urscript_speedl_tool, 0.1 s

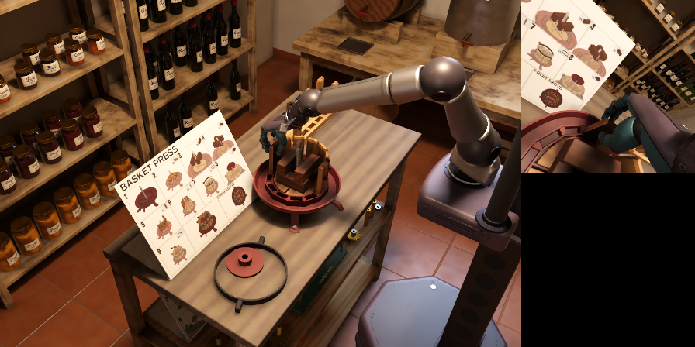R 40 962 1241, 1 100 3, -81 -1 59, 20, tips 15 30 124, 24 65 125, 6 65 125, -10 41 58, -22 41 52. Base. Camera 1119, 0 65 76, 100 0 0

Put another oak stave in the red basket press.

speedl(in_tool([-0.003, 0.002, -0.100, 0.00, 0.00, 0.00]), a=5)
rq_move(200)
set_thumb([0.000, 0.000, 0.000])
set_index([0.000, 0.000, 0.000])
set_middle([0.000, 0.000, 0.000])
set_ring([0.001, -0.008, 0.038])
set_little([-0.011, 0.004, -0.007])
set_base([0.000, 0.000, 0.00])
